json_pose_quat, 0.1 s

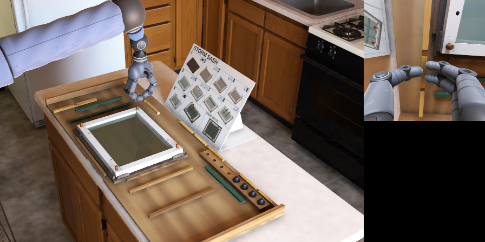R 862 113 59, 0 0 -100, -100 4 0, 5, tips 0 -15 159, 15 12 160, -15 12 160. Base. Camera -60 -1521 1150, 48 69 -54, 82 -57 1
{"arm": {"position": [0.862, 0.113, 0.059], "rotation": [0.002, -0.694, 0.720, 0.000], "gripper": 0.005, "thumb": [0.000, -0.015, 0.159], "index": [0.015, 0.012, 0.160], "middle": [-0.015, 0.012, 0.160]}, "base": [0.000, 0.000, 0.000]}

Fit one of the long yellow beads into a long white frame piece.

{"arm": {"position": [0.847, 0.083, 0.088], "rotation": [-0.001, -0.704, 0.710, 0.003], "gripper": 0.000, "thumb": [0.000, -0.007, 0.155], "index": [0.015, 0.005, 0.157], "middle": [-0.015, 0.007, 0.157]}}
